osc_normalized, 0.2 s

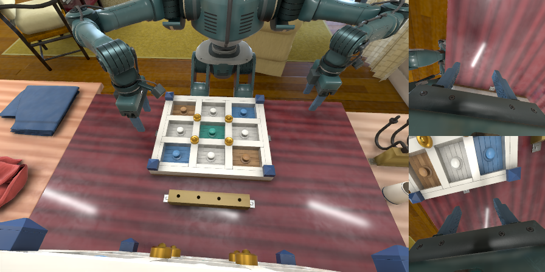R 499 -255 150, 1 0 -100, 100 0 1, 70. L 360 300 117, 0 0 -100, 100 1 0, 70. Base. Camera 842 -32 599, -54 -5 -84, -7 100 -2

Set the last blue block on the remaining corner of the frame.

[-0.187, -0.055, 0.106, 0.000, 0.000, 0.000, -0.28, 0.000, 0.000, 0.000, 0.000, 0.000, 0.000, -0.28, 0.000, 0.000, 0.000]
